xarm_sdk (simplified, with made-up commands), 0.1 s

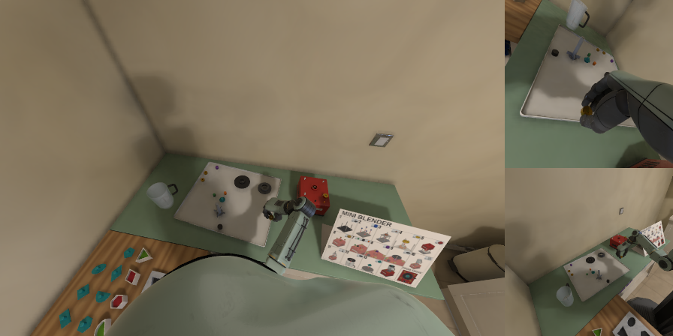R 388 -314 100, 0 1 -100, 93 36 0, 18, tips 20 38 149, 31 75 150, 8 75 149, -14 51 68. Base. Head -29 49. Camera 98 -38 953, 57 -31 -76, -48 -88 0
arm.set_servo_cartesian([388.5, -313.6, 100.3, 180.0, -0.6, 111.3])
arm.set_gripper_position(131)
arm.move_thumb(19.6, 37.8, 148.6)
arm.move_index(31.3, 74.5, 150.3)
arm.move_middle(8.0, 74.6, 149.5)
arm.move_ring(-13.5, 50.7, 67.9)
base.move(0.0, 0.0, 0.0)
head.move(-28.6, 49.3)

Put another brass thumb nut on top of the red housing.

arm.set_servo_cartesian([392.0, -363.8, 121.2, 179.9, -0.6, 106.8])
arm.set_gripper_position(23)
arm.move_thumb(20.5, 52.3, 144.2)
arm.move_index(29.9, 66.4, 148.0)
arm.move_middle(7.6, 67.3, 146.5)
